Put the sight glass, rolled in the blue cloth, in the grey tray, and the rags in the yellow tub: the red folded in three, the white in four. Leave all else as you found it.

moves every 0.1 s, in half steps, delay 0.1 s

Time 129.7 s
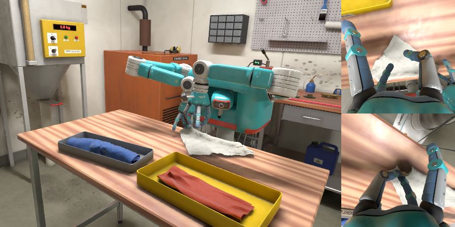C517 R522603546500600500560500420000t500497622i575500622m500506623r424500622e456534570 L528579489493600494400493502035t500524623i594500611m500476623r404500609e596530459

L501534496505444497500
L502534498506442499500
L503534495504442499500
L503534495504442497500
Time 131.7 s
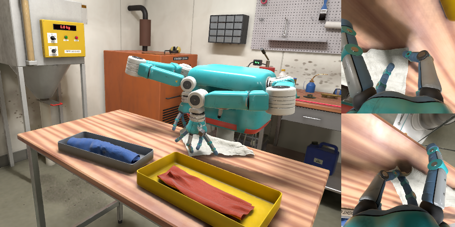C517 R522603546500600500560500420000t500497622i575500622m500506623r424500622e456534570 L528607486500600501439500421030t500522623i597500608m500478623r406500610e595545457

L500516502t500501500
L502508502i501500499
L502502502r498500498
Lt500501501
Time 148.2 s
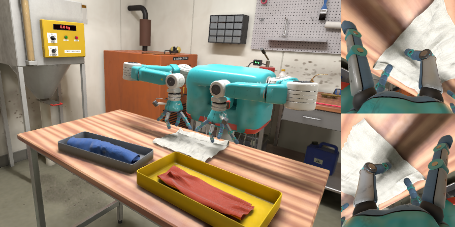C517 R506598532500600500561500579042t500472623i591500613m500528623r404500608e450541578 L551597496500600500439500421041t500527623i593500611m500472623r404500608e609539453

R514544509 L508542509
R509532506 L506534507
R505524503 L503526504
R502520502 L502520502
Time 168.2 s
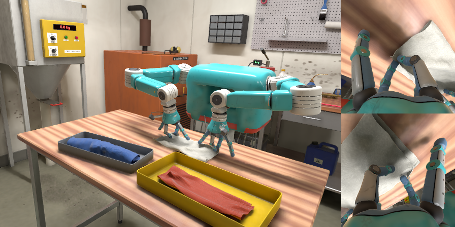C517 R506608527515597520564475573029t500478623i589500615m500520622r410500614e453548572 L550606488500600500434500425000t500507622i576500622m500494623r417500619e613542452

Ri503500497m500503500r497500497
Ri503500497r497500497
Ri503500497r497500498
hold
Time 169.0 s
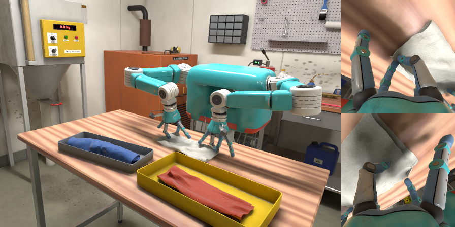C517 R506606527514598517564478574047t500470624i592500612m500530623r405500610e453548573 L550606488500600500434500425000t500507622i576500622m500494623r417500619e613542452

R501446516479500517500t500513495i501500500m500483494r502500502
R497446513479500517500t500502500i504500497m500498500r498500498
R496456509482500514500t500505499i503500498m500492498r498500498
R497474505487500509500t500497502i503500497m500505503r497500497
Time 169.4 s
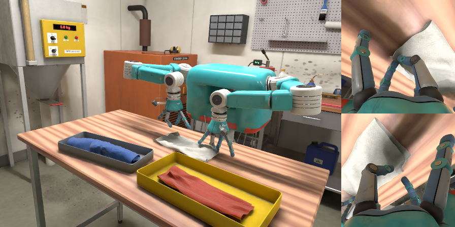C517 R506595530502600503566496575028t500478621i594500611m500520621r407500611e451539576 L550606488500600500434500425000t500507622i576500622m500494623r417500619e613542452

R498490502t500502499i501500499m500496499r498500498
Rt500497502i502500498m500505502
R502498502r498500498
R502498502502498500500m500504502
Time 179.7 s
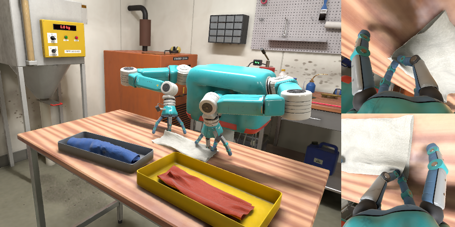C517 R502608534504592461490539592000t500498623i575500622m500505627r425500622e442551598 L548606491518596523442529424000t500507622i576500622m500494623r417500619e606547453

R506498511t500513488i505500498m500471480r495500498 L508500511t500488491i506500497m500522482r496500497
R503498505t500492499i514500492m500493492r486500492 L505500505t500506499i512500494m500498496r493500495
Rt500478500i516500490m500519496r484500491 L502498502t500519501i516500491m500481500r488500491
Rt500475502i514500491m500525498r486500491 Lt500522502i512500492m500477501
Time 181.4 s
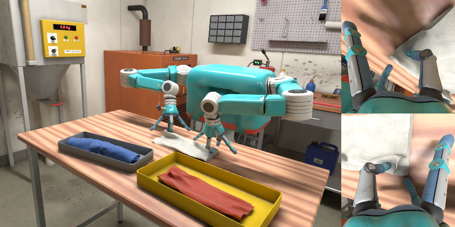C517 R503607537504592461490539592042t500472623i593500612m500528623r408500612e442554600 L550606493518596523442529424042t500528623i593500611m500472623r403500608e607547453

R518484496497492505500e547678490 L503488504i503500497
R494486511500504498500e579710508 L503486504
R473474526509516496500e557624507 L499470506499506504500i503500497
R473456528516518497500e502498489 L495452505495512507500i503500497
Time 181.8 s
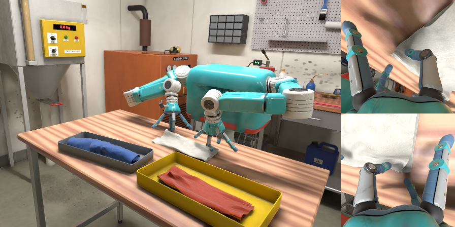C517 R505604537505592461487540591042t500472623i593500612m500528623r408500612e452585600 L550604493518596523441529424042t500528623i593500611m500472623r403500608e607545453

R477440519520520498500e465420477 L490442502490520512500
R473438518524524497500e457398480 L484444503489528515500t500501500m500499500
R460440516524526495500e460400502 L477452507491536516500
R448446515520526496500e464404526 L470464512495546513500t500503500m500497500
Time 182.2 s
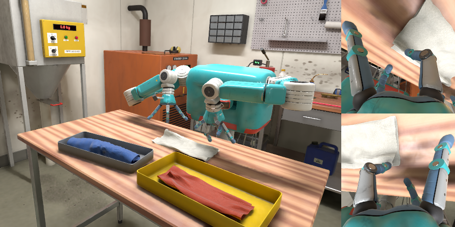C517 R499595541502596472500528596042t500472623i593500612m500528623r408500612e448576596 L548594494514598516431521430042t500528623i592500612m500472623r403500608e606539453

R440456514514526497500e471410547 L464476515496554511500
R434462516510526498500e477416560 L461486518498558509500t500503500m500497500
R431464514508524498500e484420562 L459490521497558507500
R431466512508524498500e491428557 L459492521497558507500t500503500m500497500
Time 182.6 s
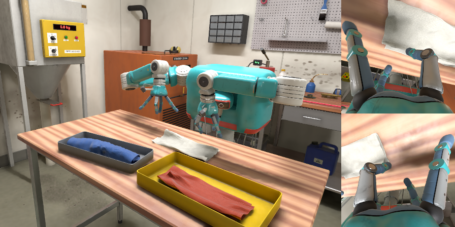C517 R485584545500599485523515596042t500472623i593500612m500528623r408500612e442556605 L540588496509599508407511464047t500531623i592500612m500470623r403500608e599536456

R431466512508524498500e499444543 L459492521500558508500t500502500
R431464514508524498500 L461492520500558508500t500502500m500497500
R431466514510524500500e502466530 L461490520498560509500t500502500e479500508
R431466512508524500500e503462526 L461492520497560507500t500503500m500497500e466494523
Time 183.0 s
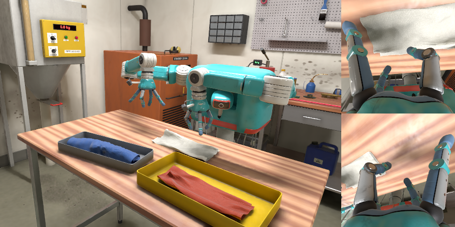C517 R470577548500600491540508591042t500472623i593500612m500528623r408500612e441544616 L531586501506600504400506506053t500533623i592500612m500467623r403500608e590537460

R433466512508524498500e504466522 L461492518497556507500e466496521
R435468513508522498500e506466517 L463492518499554506500t500502500m500498500
R449472510506518501500e504472511 L471492516499546506500
R463478508504514501500 L480492512499534504500m500499500
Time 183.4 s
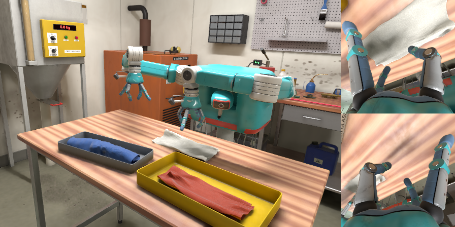C517 R455571551500600498556502583042t500472623i593500612m500528623r408500612e442536620 L523585504502600501412501547058t500536623i592500612m500464623r403500608e583536465

R481488506 L489494506498518502500
R493496504502502500500
hold
L502498502
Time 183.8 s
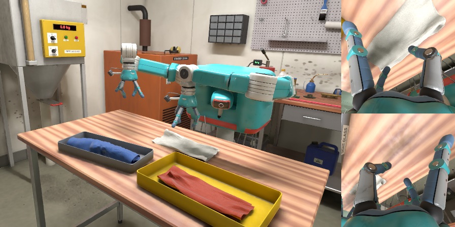C517 R450568552500600500561500579042t500472623i593500612m500528623r408500612e442534621 L519585506500600500421500561060t500537623i592500612m500464623r403500608e580536467

R502496502
hold
L502504502
L502520500
L502536500
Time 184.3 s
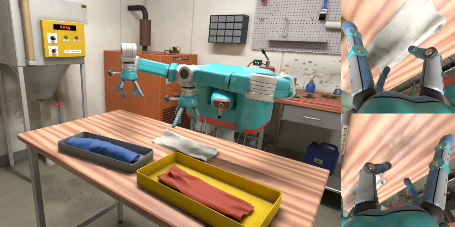C517 R450568552500600500561500579042t500472623i593500612m500528623r408500612e442534621 L520585506500600500420500561060t500537623i592500612m500464623r403500608e580536467

L502548500
L502554500
L502556500
L502554500
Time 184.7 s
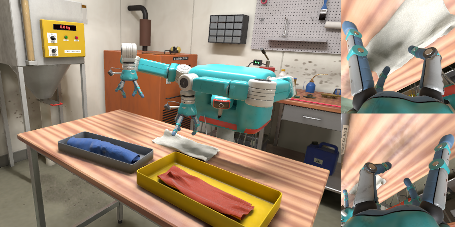C517 R450568552500600500561500579042t500472623i593500612m500528623r408500612e442534621 L520595505500600500420500561060t500537623i592500612m500464623r403500608e580542466

L502546500
L502536500
L502528500
L502522500
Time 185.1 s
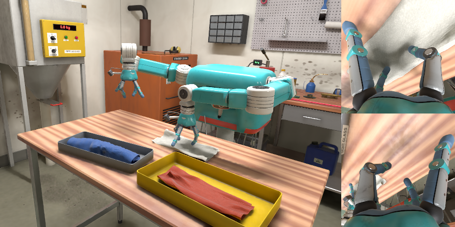C517 R450568552500600500561500579042t500472623i593500612m500528623r408500612e442534621 L520606505500600500420500561060t500537623i592500612m500464623r403500608e580548466

L502518502
L500516502
hold
hold
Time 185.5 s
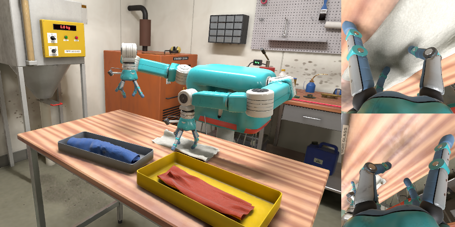C517 R450568552500600500561500579042t500472623i593500612m500528623r408500612e442534621 L520610505500600500420500561060t500536623i592500612m500463623r403500608e580550466

hold
Lt500496501m500504501
hold
Lt500496500
Lt500494500m500505500
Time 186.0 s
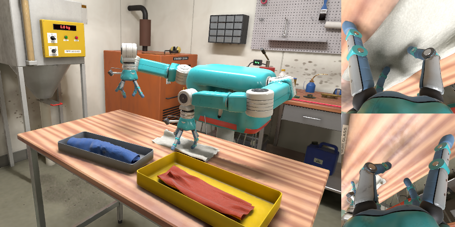C517 R450568552500600500561500579042t500472623i593500612m500528623r408500612e442534621 L520609505500600500420500561057t500534623i592500612m500463623r403500608e580550466

hold
Lt500495500
Lt500495500m500504500
Lt500495500m500504500
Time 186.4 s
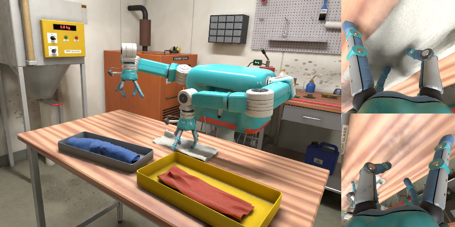C517 R450568552500600500561500579042t500472623i593500612m500528623r408500612e442534621 L520610505500600500420500561051t500530623i592500612m500466623r403500608e580550466

Lt500495500
Lt500495500m500504501
Lt500495500
Lt500495500m500504500
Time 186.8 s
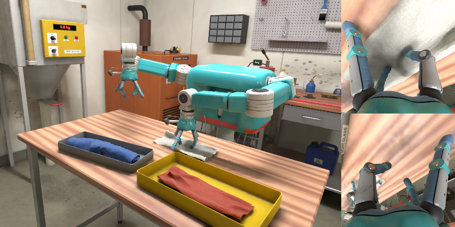C517 R450568552500600500561500579042t500472623i593500612m500528623r408500612e442534621 L520610505500600500420500561044t500525623i592500612m500468623r403500608e580550466

Lt500495500m500505500
Lt500495500
Lt500496500
Lt500496500m500504500
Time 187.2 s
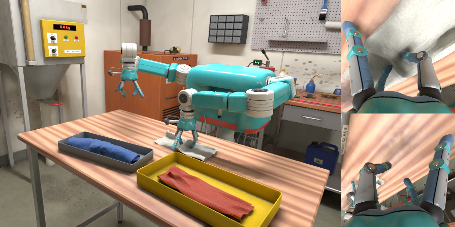C517 R450568552500600500561500579042t500472623i593500612m500528623r408500612e442534621 L520610505500600499420500561035t500519623i592500612m500471623r403500608e580550466

Lt500496501
Lm500504501
Lt500496501
Lt500501500m500504500
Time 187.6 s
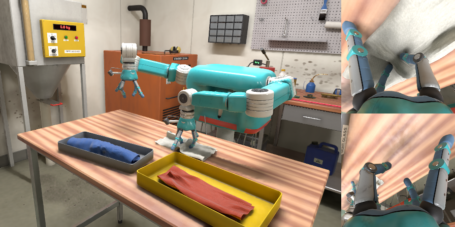C517 R450568552500600500561500579042t500472623i593500612m500528623r408500612e442534621 L519610505500600500420500561028t500514623i592500612m500473623r403500608e580550466

Lm500505500
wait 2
Lm500504501
Lt500502501
Lm500499501
Lt500493497i503500498m500510496r502500502
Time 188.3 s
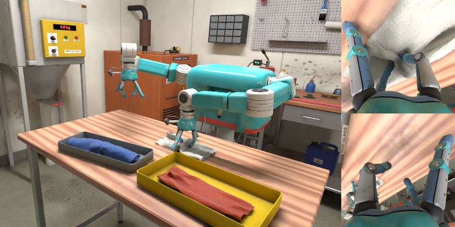C517 R450568552500600500561500579042t500472623i593500612m500528623r408500612e442534621 L520610505500600499420500561023t500515622i592500612m500479623r403500608e580550466

Lt500484491i501500500m500522488r505500504
Lt500478486i497500502m500531480
Li494500505m500524484r505500504
Lt500488492i494500504m500520487r505500504
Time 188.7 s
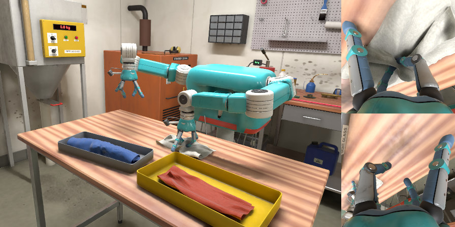C517 R450568552500600500561500579042t500472623i593500612m500528623r408500612e442534621 L520611505500600500420500561001t500504617i591500613m500490617r408500612e580550466

Li497500502r505500504
Lt500488492i498500501r506500504
Lt500486491i495500503m500521486r506500504
Lt500485491m500521486r506500504
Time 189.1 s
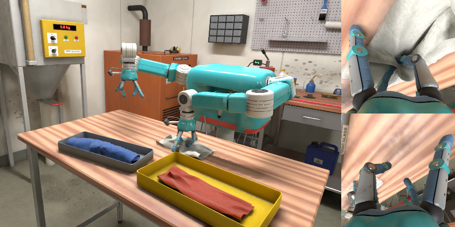C517 R450568552500600500561500579042t500472623i593500612m500528623r408500612e442534621 L520610505500600500420500561001t500505618i586500617m500491618r414500616e580550466

Lt500485490i495500503m500522485r506500503
L502496500t500485490i496500502r505500503
L502484500t500485489m500523484
L502468500t500484489i497500501r504500502
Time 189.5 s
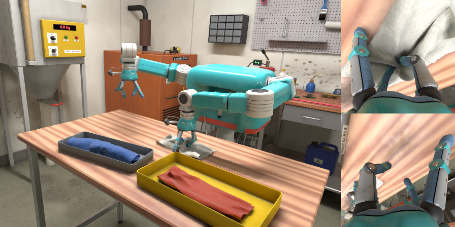C517 R450568552500600500561500579042t500472623i593500612m500528623r408500612e442534621 L520610505500600500420500561000t500504619i580500620m500490619r420500620e581550466

L502456502i497500501m500524483r502500501
L500448502t500484488i497500501
L500442502r501500500
L500436500i498500501m500525482
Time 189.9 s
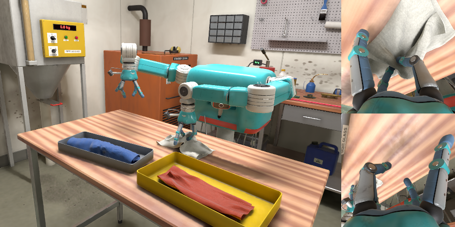C517 R450568552500600500561500579042t500472623i593500612m500528623r408500612e442534621 L520601505500600500420500561000t500503620i576500621m500490620r422500621e581546466

L502432500r502500501
L502432502
L502432502t500483488
L505432493500496500500
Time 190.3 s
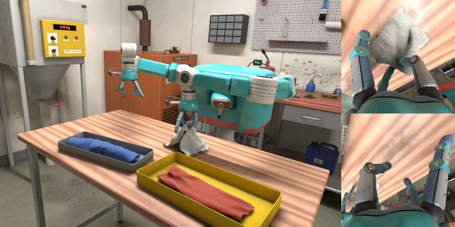C517 R450568552500600500561500579042t500472623i593500612m500528623r408500612e442534621 L520587505500600500420500561000t500504620i575500622m500490620r424500622e581538466

L512438477500484502500
L522452459499470506500t500483487m500525481
L533470442500458508500m500526481
L537484433500452508500
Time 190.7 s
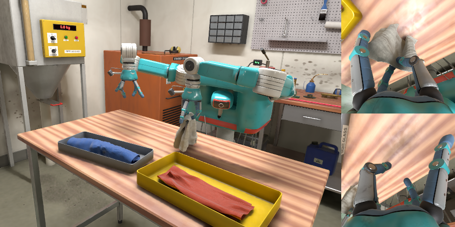C517 R450568552500600500561500579042t500472623i593500612m500528623r408500612e442534621 L523575498497600499412498547000t500503620i575500622m500490620r424500622e586531464

L537490431498450509500
L537490431498450509500
L539490433500450508500
L539490431500448508500
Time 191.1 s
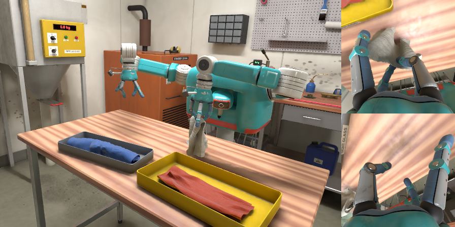C517 R450568552500600500561500579042t500472623i593500612m500528623r408500612e442534621 L530574485492600497402492517000t500503620i575500622m500490620r424500622e600530457

L537490431498450509500
L537488431498450509500
L537488433498450509500
L539488431498450509500
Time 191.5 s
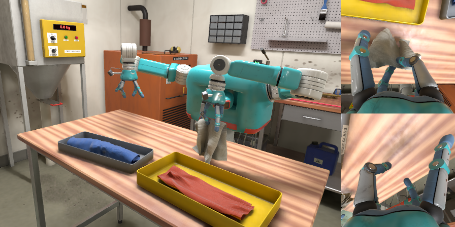C517 R450568552500600500561500579042t500472623i593500612m500528623r408500612e442534621 L539572468487599492405485474000t500503620i575500622m500490620r424500622e613530453

L537490431498450509500
L537488431498450509500
L537488433498450509500
L534490438500454508500
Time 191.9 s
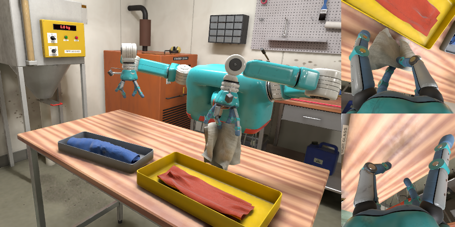C517 R450568552500600500561500579042t500472623i593500612m500528623r408500612e442534621 L547570452484598485422478441000t500503620i575500622m500490620r424500622e625529452

L527492450499462506500
L519492465499474504500
L509494486
L504496497
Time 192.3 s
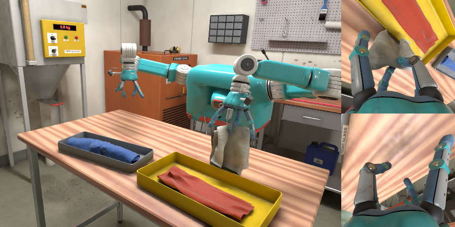C517 R450568552500600500561500579042t500472623i593500612m500528623r408500612e442534621 L552569442484597481440475424000t500503620i575500622m500490620r424500622e631529452

L500498502500500500500
hold
hold
hold
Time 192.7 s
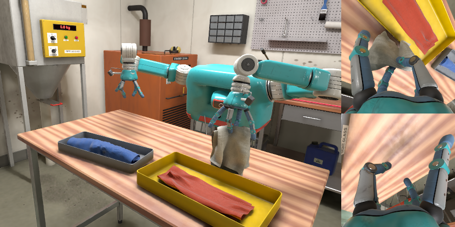C517 R450568552500600500561500579042t500472623i593500612m500528623r408500612e442534621 L552569442484597481440475424000t500503620i575500622m500490620r424500622e632529452

hold
hold
hold
hold
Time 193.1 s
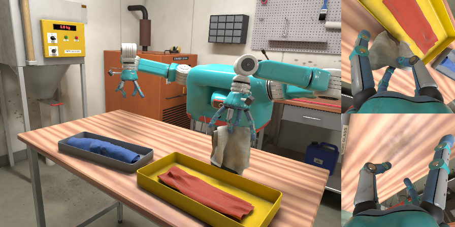C517 R450568552500600500561500579042t500472623i593500612m500528623r408500612e442534621 L552569442485597481440475424000t500503620i575500622m500490620r424500622e632529452

hold
hold
hold
hold
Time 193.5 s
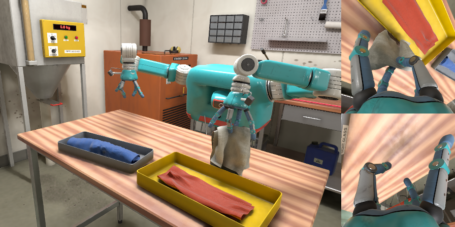C517 R450568552500600500561500579042t500472623i593500612m500528623r408500612e442534621 L552569442485597481440475424000t500503620i575500622m500490620r424500622e632529452

hold
hold
hold
hold
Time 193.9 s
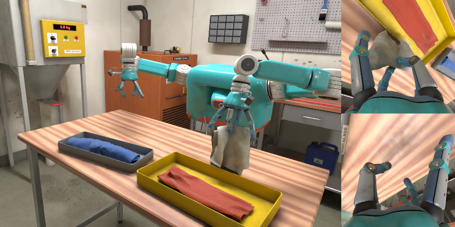C517 R450568552500600500561500579042t500472623i593500612m500528623r408500612e442534621 L552569442485597481440475424000t500503620i575500622m500490620r424500622e632529452

hold
hold
hold
hold
L491508487
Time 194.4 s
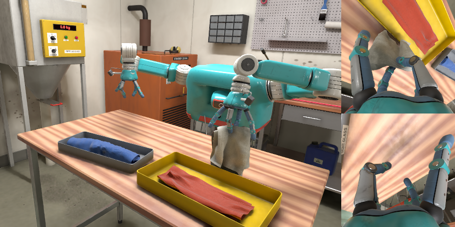C517 R450568552500600500561500579042t500472623i593500612m500528623r408500612e442534621 L552569442485597481440475424000t500503620i575500622m500490620r424500622e632529452

L478520472498500500500
L470530461496500503500
L465534456496500503500
L464536454496500503500
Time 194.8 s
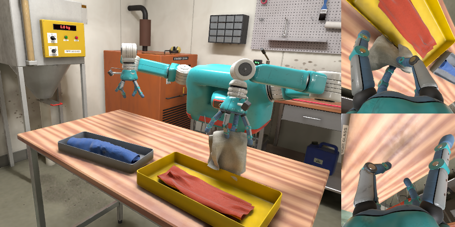C517 R450568552500600500561500579042t500472623i593500612m500528623r408500612e442534621 L548573437484597480440474425000t500503620i575500622m500490620r424500622e628531452

L464536454496500503500
L467536456496500503500
L467534458
L465532460
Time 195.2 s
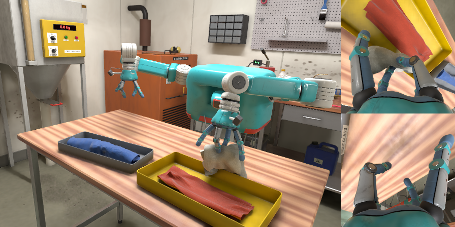C517 R450568552500600500561500579042t500472623i593500612m500528623r408500612e442534621 L540581427482596478440472425000t500504620i575500622m500490620r424500622e620537451

L467532460
L470532461498500502500
L472530463
L472526465
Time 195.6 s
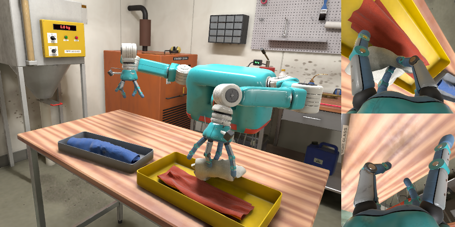C517 R450568552500600500561500579042t500472623i593500612m500528623r408500612e442534621 L532589418482596478440471425000t500504620i575500622m500490620r424500622e611541452

L475524468
L478520472
L478516474
L479512476
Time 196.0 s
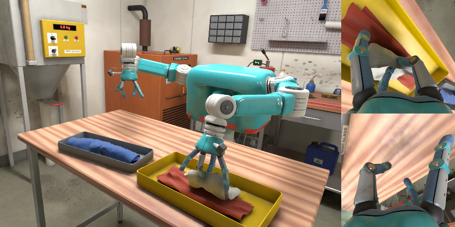C517 R450568552500600500561500579042t500472623i593500612m500528623r408500612e442534621 L527595411481596478440471425000t500504620i575500622m500490620r424500622e602545454

L481512479t500483487i501500500m500525481
L491506487t500492493i506500497m500516489r495500497
L497500496t500511501i512500494m500497499r488500493
Lt500524503i516500490m500483503r482500488
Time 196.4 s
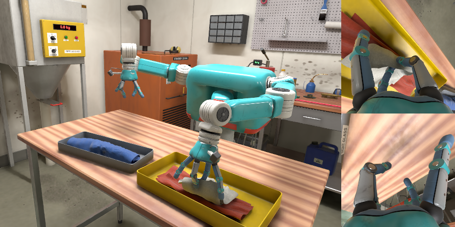C517 R450568552500600500561500579042t500472623i593500612m500528623r408500612e442534621 L523598406481596478440471425000t500504620i576500622m500490620r424500622e594547458

Lt500525503m500478504r484500489
Li508500494m500482504r489500492
Lt500507500i507500494m500491501
Lt500501500
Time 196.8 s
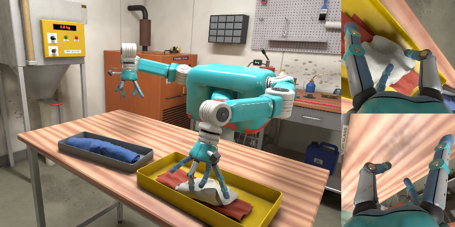C517 R450568552500600500561500579042t500472623i593500612m500528623r408500612e442534621 L523598406481596477440471425041t500528623i591500613m500473623r406500610e593547458

hold
hold
hold
L502480502
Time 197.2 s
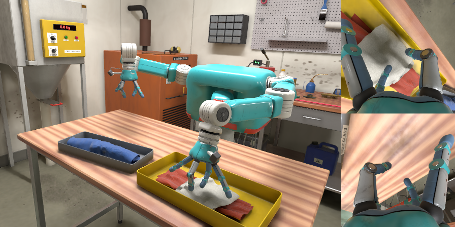C517 R450568552500600500561500579042t500472623i593500612m500528623r408500612e442534621 L523598406481596477440471425045t500529623i596500608m500470623r404500608e593547458

L505462503
L508446511
L514440520
L522436528
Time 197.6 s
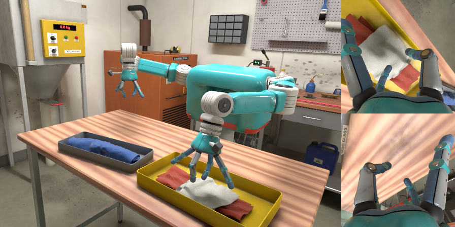C517 R450568552500600500561500579042t500472623i593500612m500528623r408500612e442534621 L524592407481596477440471425045t500529623i596500608m500470623r404500608e595544457

L530436535
L539436539498500500500
L547436539496500501500
L555438542495500503500
